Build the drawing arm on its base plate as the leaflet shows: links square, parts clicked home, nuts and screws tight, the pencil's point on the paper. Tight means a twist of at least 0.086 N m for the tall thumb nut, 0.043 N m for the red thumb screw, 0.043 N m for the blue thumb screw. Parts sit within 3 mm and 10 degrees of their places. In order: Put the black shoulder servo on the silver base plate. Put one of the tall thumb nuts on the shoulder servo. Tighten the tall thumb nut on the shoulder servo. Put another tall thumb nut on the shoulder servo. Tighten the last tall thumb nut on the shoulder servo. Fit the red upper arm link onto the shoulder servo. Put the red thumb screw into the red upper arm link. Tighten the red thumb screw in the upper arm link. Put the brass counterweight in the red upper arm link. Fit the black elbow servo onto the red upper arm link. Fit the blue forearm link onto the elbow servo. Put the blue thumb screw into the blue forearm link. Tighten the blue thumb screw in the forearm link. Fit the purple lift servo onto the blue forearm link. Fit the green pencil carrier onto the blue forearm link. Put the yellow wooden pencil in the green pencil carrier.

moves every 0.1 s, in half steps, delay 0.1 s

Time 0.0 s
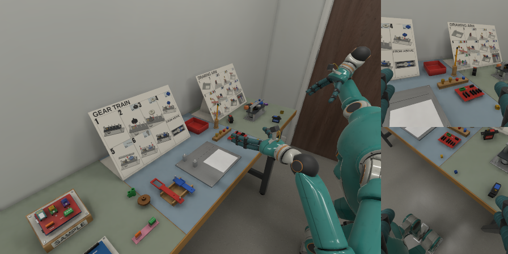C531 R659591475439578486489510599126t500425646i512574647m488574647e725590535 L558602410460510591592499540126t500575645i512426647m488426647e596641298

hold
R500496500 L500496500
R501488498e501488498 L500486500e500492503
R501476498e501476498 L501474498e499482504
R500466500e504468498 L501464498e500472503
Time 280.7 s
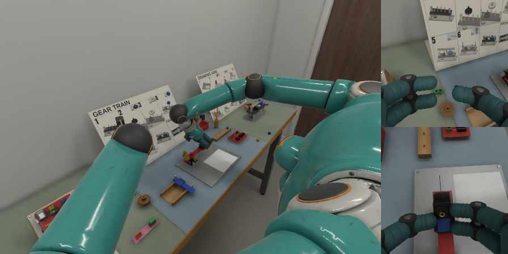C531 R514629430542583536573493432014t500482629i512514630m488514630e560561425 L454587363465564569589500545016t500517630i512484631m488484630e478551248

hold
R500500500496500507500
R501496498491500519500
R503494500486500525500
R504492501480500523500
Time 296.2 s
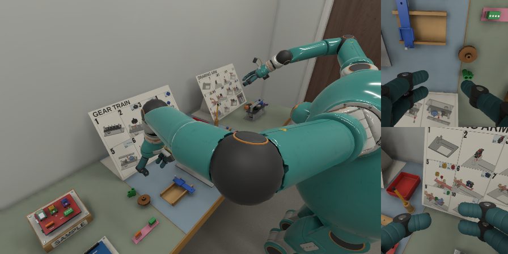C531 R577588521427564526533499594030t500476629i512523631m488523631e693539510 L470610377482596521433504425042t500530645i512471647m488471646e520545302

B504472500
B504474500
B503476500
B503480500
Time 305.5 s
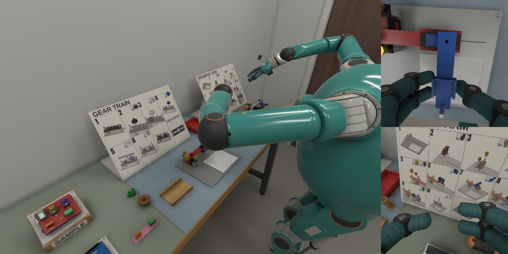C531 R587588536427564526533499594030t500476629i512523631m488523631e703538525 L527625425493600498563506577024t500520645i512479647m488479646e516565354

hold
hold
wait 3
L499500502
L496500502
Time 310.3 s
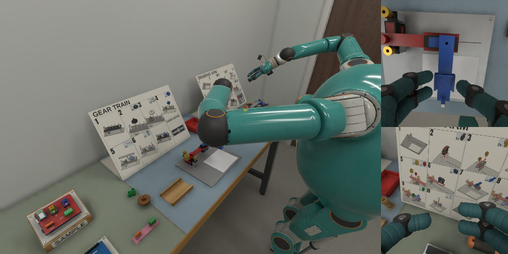C531 R587588536427564526533499594030t500476629i512523631m488523631e703539525 L526619426494600498564505576025t500521645i512480647m488480647e515562354

L485502514504500495500t500495499i500505499m500504499
L487500515503500497500t500498500i500504500m500503500
L487500515503500497500t500496499i500504499m500503499
L487500515504500495500t500489496i500509497m500509497
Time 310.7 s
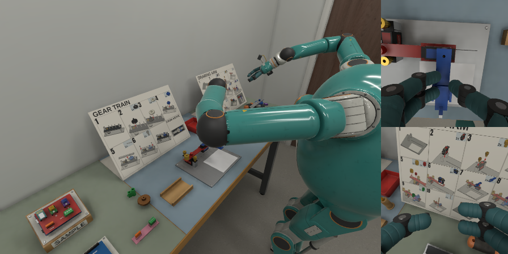C531 R587588536428564526533499594030t500476629i512523631m488523631e703539525 L522619430497600501565501576009t500513645i512489647m488487646e515563355

L487502515504500495500t500498499i500502499m500501499
L487502515503500497500t500494498i500505498m500505499
L485500514503500497500t500505503i500496502m500497502
L487500515504500495500
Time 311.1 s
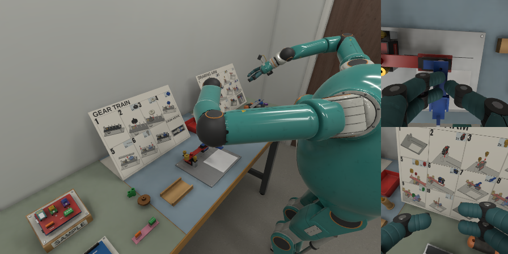C531 R587588536428564526533499594030t500476629i512523631m488523631e703539525 L520620433500600503565497576000t500507643i512493645m488492645e515564357

L488502514
L493502508501500498500
Li500499500
hold
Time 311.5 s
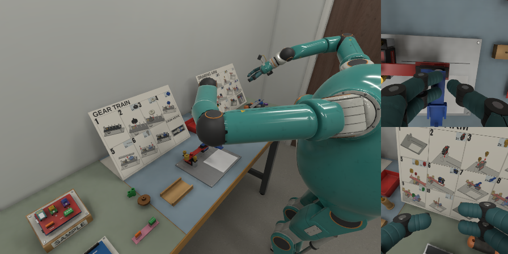C531 R587588536427564526533499594030t500476629i512523631m488523631e703539525 L518620435502600505565495576006t500512646i512489647m488489646e515565358

L498500499
hold
L500504500
L500508500
L500510500
L500510500
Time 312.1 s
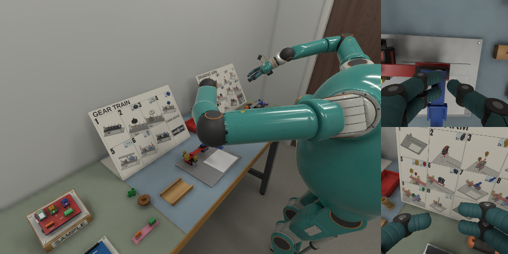C531 R587588536427564526533499594030t500476629i512523631m488523631e703539525 L518621435502600505565495576006t500512646i512489646m488489646e515565358

L500512500
L500500500
hold
Lm500499501
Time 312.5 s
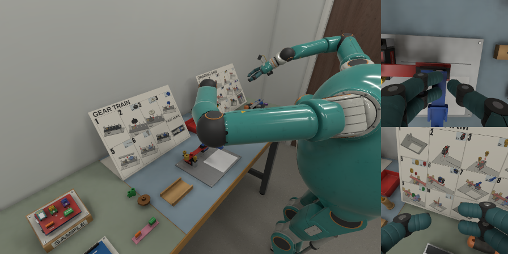C531 R587589536428564526533499594030t500476629i512523631m488523631e703539525 L518621435502600505565495576005t500512646i512490646m488490646e515565358

Li500499501
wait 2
L500502500
L500506500m500499501
L500510500i500498501
L502514501m500498501
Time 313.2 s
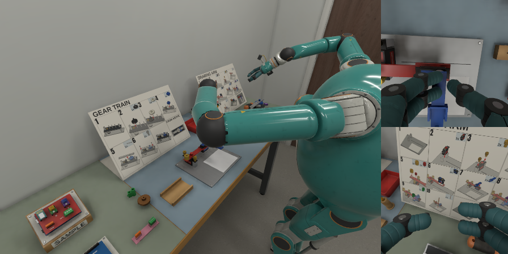C531 R587588536427564526533499594030t500476629i512523631m488523631e703539525 L518621435502600505565495576005t500512646i512490647m488490646e515565358

L502518501i500498501
L502522501i500497501
L502526501i500497501
L502530501
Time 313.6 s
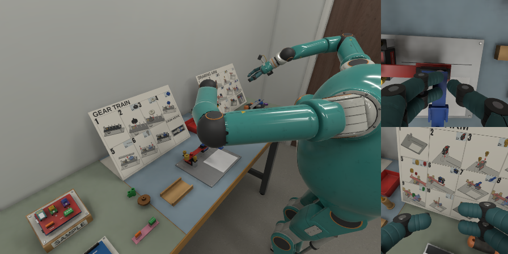C531 R587588536427564526533499594030t500476629i512523631m488523631e703539525 L518622435501600505564496576004t500512646i512491646m488491645e515566358

L503530503i500496502m500496503
L503534503i500495503
R497502503 L500502503m500495504
Li500494504m500494505
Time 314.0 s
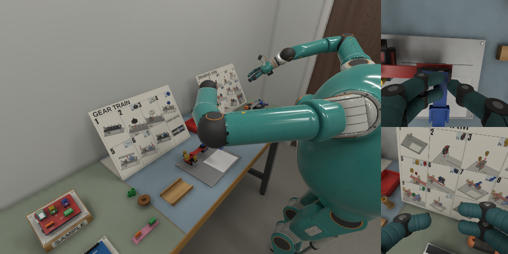C531 R587589536427564526533499594030t500476629i512523631m488523631e703539525 L518622435501600504564496576004t500512646i512491645m488491645e515566358

Li500494503m500494503
L499506502
Lm500495502
hold
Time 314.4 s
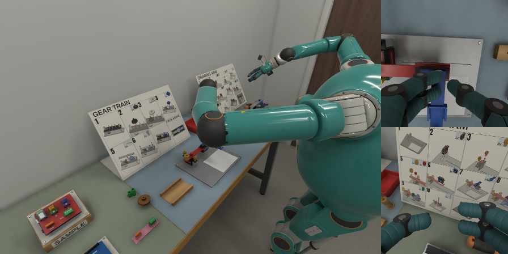C531 R587589536427564526533499594030t500476629i512523631m488523631e703539525 L518621435502600505565495576006t500512646i512489647m488489647e515566358

L500498500
L500480500
L499472502i500498501
L500482500i500503499m500502499
Li500504498m500504498
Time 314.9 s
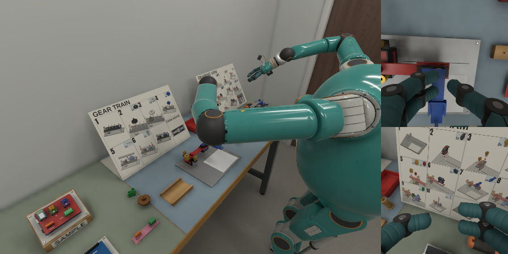C531 R587589536427564526533499594030t500476629i512523631m488523631e703539525 L518618435502600505565495576010t500512646i512485648m488485649e515564358

hold
hold
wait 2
Lt500509503i500491503m500491503
Lt500525506i500472506m500472506
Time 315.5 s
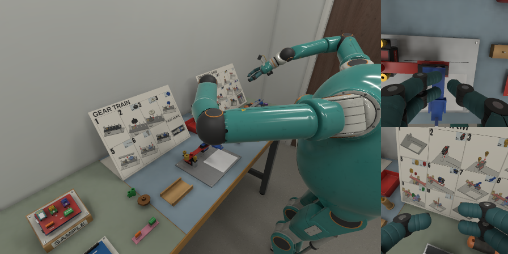C531 R587589536427564526533499594030t500476629i512523631m488523631e703539525 L518617435502600505565495576007t500512646i512489647m488489647e515564358

Lt500549503i500457505m500459504
Lt500553498i500455500m500450498
Lt500540494i500463495m500463495
Lt500520494i500476493m500476494
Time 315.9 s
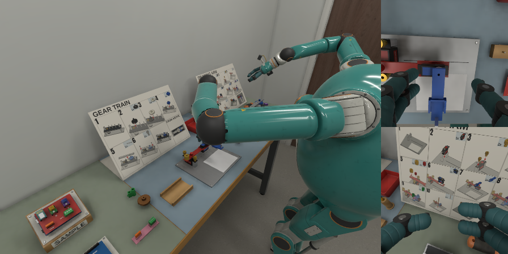C531 R587589536427564526533499594030t500476629i512523631m488523631e703539525 L518617435502600505565495576088t500555651i512450653m488450652e515564358

hold
Li500494498m500495498
L502500504500498500500t500497499i500502499m500503499
L509498514506484502500t500488500i500512500m500512500
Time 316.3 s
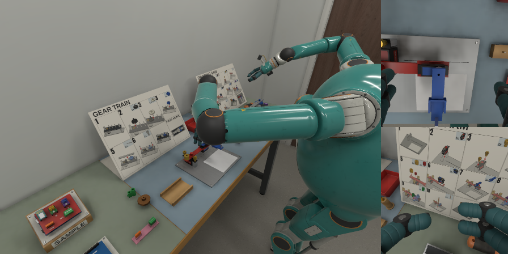C531 R587589536427564526533499594030t500476629i512523631m488523631e703539525 L518617435502600505565495576126t500575646i512427647m488427647e515564358

L516496524513470506500t500487500
L520496528516464506500t500489500i500511500m500511500
L522496532517462504500t500493500i500511500m500511500
L522496532517460504500t500495500i500511500m500511500
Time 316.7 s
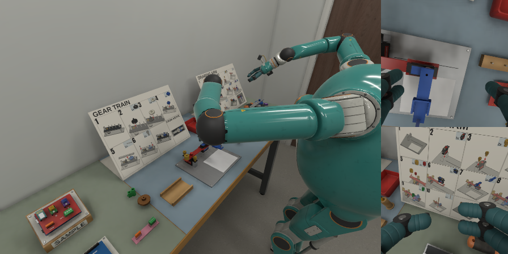C531 R587589536427564526533499594030t500476629i512523631m488523631e703539525 L521616440497599513549490586105t500561646i512439647m488440647e515564358

L522496532517460502500t500495500i500511500m500511500
L522498532517460499500t500494500i500511498m500511498
L521498531517462496500t500493499i500512493m500511493
L521498534514462493500t500492499i500512488m500512488
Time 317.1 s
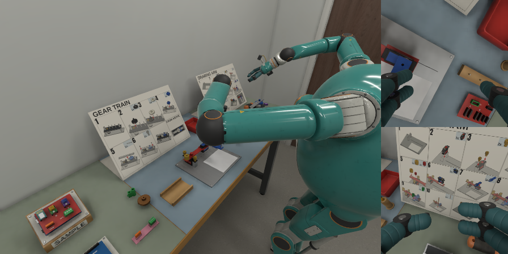C531 R587589536427564526533499594030t500476629i512523631m488523631e703539525 L526615448490596525518477596082t500554646i512455646m488455646e515567362

L522498535512460492500t500491498i500512486m500512486
L522500535509460489500t500491495i500511490m500511490
L522502535505460488500t500491492i500511495m500511495
L521504537502460486500t500490488i500510498m500510498
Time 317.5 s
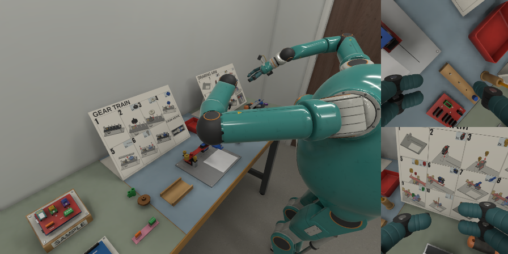C531 R587589536428564526533499594030t500476629i512523631m488523631e703539525 L530615455489595529491470595058t500544644i512469632m488469632e516570367

L521506537503460484500t500489489i500506500m500506500
L521508534502460486500t500490492i500505500m500505500
L521508534502460486500t500492496i500504500m500504500
L521510537502460486500t500494499
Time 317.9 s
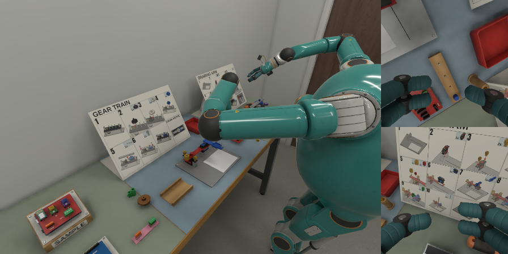C531 R587589536428564526533499594030t500476629i512523631m488523631e703539525 L536617464491596528456471585034t500530630i512478631m488478631e518574379

L519512535502460486500t500495500
L521516534503460484500
L521516534505460485500t500494498i500503498m500503498
L519516533502462486500t500499500i500501500m500501500
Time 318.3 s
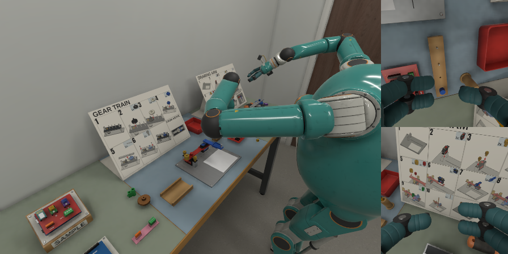C531 R587589536428564526533499594030t500476629i512523631m488523631e703539525 L540619471493596527432476569027t500524629i512481631m488481631e520577385

L521518531500462484500t500496499i500504499m500504499
L519520530496462486500t500498501i500499501m500499501
L518520531492462485500t500498501
L516520530489462485500
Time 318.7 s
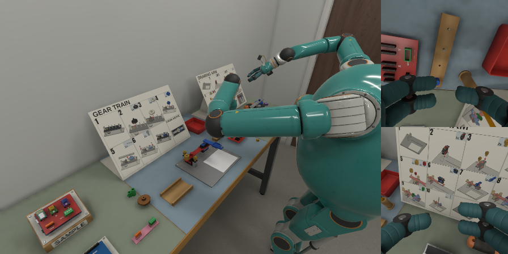C531 R587589536428564526533499594030t500476629i512523631m488523631e703539525 L545624478497597524411486543020t500520629i512483630m488483630e525582396

L516522530486462485500
L516524527485462487500
L515526526484462488500
L512528523484464491500
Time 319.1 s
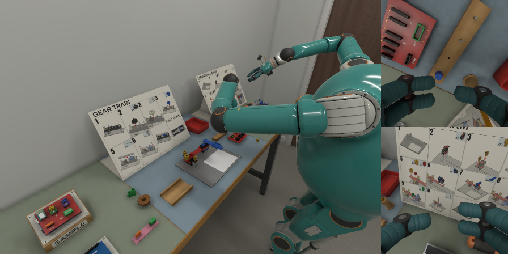C531 R587589536428564526533499594030t500476629i512523631m488523631e703539525 L548628484502599515402499519021t500520630i512481630m488482631e530583403

L510530519484464494500
L508534512485466495500
L503534505488474495500
L502522501493486496500
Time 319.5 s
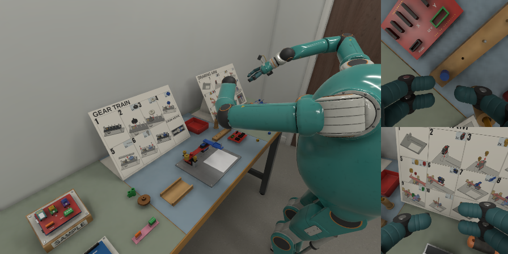C531 R587589536428564526533499594030t500476629i512523631m488523631e703539525 L550635488505600504401506492021t500520630i512481630m488482631e537585412

hold
L500500500
hold
hold
hold
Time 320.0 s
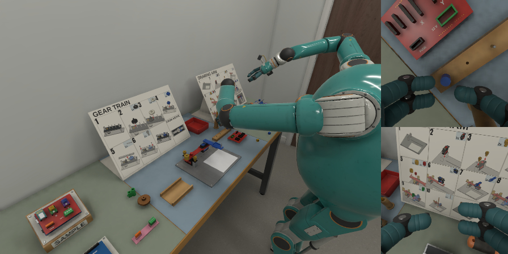C531 R587589536427564526533499594030t500476629i512523631m488523631e703539525 L550638488507600501401507485021t500520630i512481630m488482631e538586413

L498508499
L497518500500498500500
L497522500
L500520500
hold
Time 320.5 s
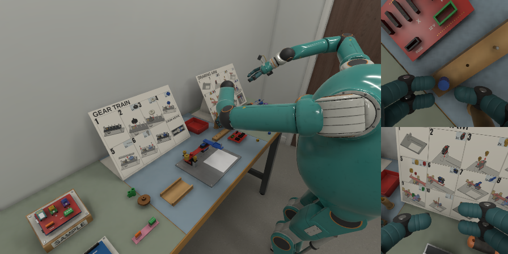C531 R587589536428564526533499594030t500476629i512523631m488523631e703539525 L550641488507600501401507484021t500520630i512481630m488482631e539587413

L500502500
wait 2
Lt500495500i500505500m500505500
hold
Li500505500m500505500
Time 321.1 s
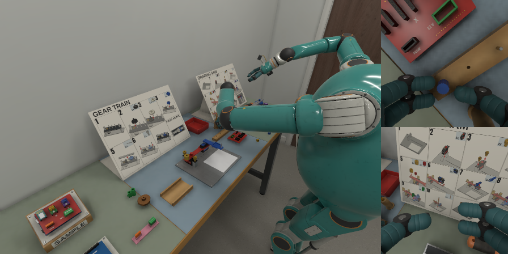C531 R587589536427564526533499594030t500476629i512523631m488523631e703539525 L550642488507600501401507484020t500519630i512482631m488482631e539588413

Lt500497500i500505500m500505500
Lt500497500i500505500m500505500
Lt500497500i500505500m500505500
Lt500496500i500500499m500505500
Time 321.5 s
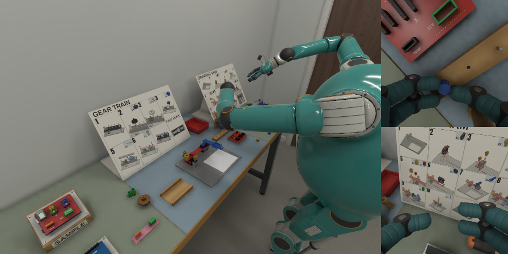C531 R587589536427564526533499594030t500476629i512523631m488523631e703539525 L550642488507600501401507484009t500514630i512488631m488488631e539588413

Lt500501500i500499500m500505500
Lt500500499i500502499m500500499
Lt500499499i500505499m500500499
Lt500497498i500505498m500500499
